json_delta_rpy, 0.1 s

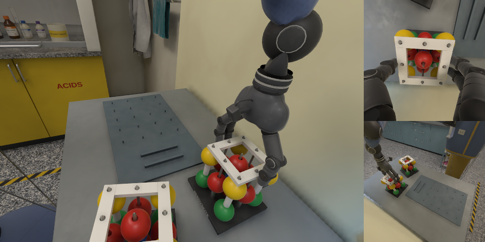R 891 -359 175, 1 0 -100, -7 100 0, 120, tips 0 -74 176, 15 68 178, -15 68 178. Base. Camera 628 -567 471, 34 74 -59, 93 -35 9

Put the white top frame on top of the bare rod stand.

{"arm": {"position": {"x": -0.6, "y": -0.3, "z": 1.1}, "grip": 0.83, "thumb": {"thumb_x": 0.0, "thumb_y": -1.1, "thumb_z": -0.1}, "index": {"index_x": 0.0, "index_y": 1.6, "index_z": 0.3}, "middle": {"middle_x": 0.0, "middle_y": 2.6, "middle_z": 0.3}}}
